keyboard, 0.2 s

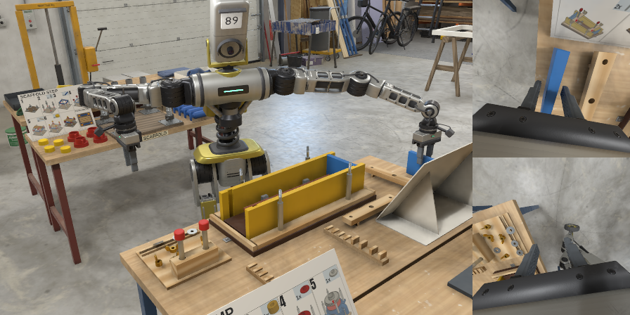R -381 575 1343, 1 100 0, -52 1 86, 50. L 718 720 1603, 0 100 -1, -87 -1 -49, 40. Base. Camera 1604, -2 39 92, 100 5 0

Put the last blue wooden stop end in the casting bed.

L> f5
